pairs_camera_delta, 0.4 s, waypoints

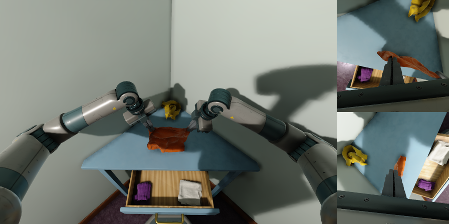R 108 82 713, -25 46 85, -2 88 -48, 2. L -85 81 717, 23 56 79, 85 -52 12, 2. Base. Head 0 49. Camera 1596, 0 -66 -75

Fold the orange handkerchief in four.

R: position x=+1 y=-7 z=+42 rotation rx=-1.9 ry=+0.0 rz=+0.0 grip=-2 | L: position x=+0 y=-7 z=+41 rotation rx=-1.1 ry=+0.9 rz=+2.4 grip=-2 | base forward=+0 left=+0 turn_left=+0.0
